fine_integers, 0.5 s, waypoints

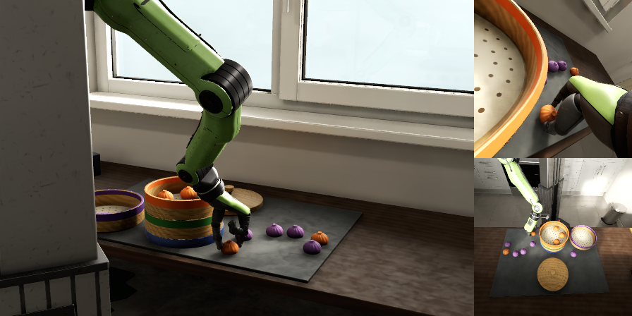R 94 -485 35, -11 8 -99, 2 -100 -8, 21, tips 15 21 124, 15 71 125, 6 44 71, -10 40 63. Camera -1253 105 668, 88 -39 -28, -41 -91 1
9352,-48472,3470,-30545,-403,1645,2129,1476,2098,12450,1493,7073,12506,619,4381,7094,-989,4025,6277

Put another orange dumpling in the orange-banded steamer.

11071,-47058,12470,-31328,-1959,2110,532,1576,2646,12344,1589,6512,12404,626,4386,6645,-988,4128,5937
